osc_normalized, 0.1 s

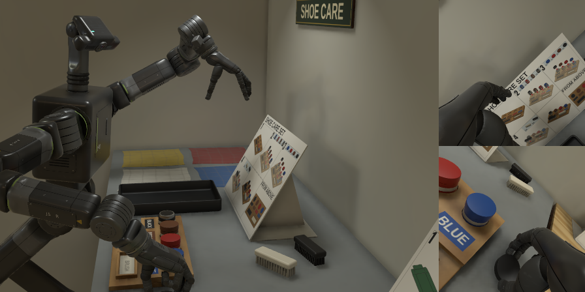R 355 -559 19, 0 0 -100, 94 34 0, 42, tips 15 17 125, 24 73 125, 5 74 125, -10 41 58, -22 41 53. L 480 12 353, 0 0 -100, -100 0 0, 96, tips 15 12 123, 21 -106 124, 4 -106 125, -13 -107 122, -28 -104 102. Base. Camera 491 -1529 602, -2 97 -25, 100 2 0

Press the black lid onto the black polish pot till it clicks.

[0.001, -0.001, 0.098, 0.000, 0.000, 0.000, 0.44, 0.000, 0.000, 0.000, 0.000, 0.000, 0.000, 0.000, 0.000, 0.000, 0.000, 0.004, -0.008, -0.002, 0.005, -0.011, 0.000, 0.000, 0.000, 0.000, 0.000, 0.000, -1.00, 0.000, 0.000, 0.000, 0.000, 0.000, 0.000, 0.000, 0.000, 0.000, 0.000, 0.000, 0.000, 0.000, 0.000, 0.000, 0.000, 0.000, 0.000]
